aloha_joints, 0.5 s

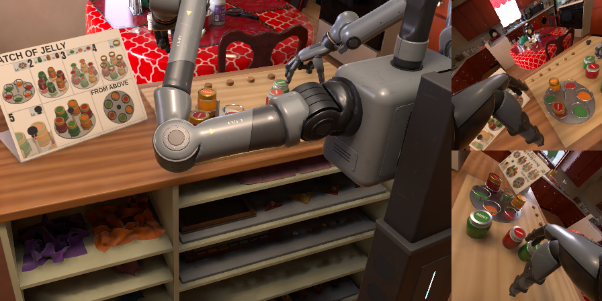R joints 125 70 -137 121 97 -13 17, 559 -142 128, 1 0 -100, 68 73 1, 94, tips 17 -9 123, 29 101 124, 6 102 125, -13 41 66. L joints 16 76 20 121 88 -90 29, 501 340 318, -3 -18 -98, -98 17 -1, 95, tips 16 9 123, 29 -102 125, 6 -102 124, -13 -40 67. Torso joints 654. Base. Camera -694 875 870, 73 -42 -54, -48 -88 4
[0.283, 1.319, 0.345, 2.119, 1.538, -1.562, 0.501, 0.99, 0.016, 0.009, 0.123, 0.029, -0.102, 0.125, 0.006, -0.102, 0.124, -0.013, -0.040, 0.067, 2.179, 1.219, -2.395, 2.119, 1.692, -0.235, 0.292, 0.97, 0.017, -0.009, 0.123, 0.029, 0.101, 0.124, 0.006, 0.102, 0.125, -0.013, 0.041, 0.066, 0.654, 0.000, 0.000, 0.000]

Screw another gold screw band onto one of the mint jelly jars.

[0.281, 1.319, 0.345, 2.120, 1.537, -1.562, 0.501, 0.98, 0.017, 0.009, 0.123, 0.028, -0.102, 0.125, 0.006, -0.103, 0.125, -0.013, -0.040, 0.067, 1.797, 1.377, -1.928, 1.965, 2.129, -0.553, -0.510, 0.97, 0.017, -0.009, 0.123, 0.029, 0.101, 0.124, 0.006, 0.102, 0.125, -0.013, 0.041, 0.067, 0.655, 0.000, 0.000, 0.000]
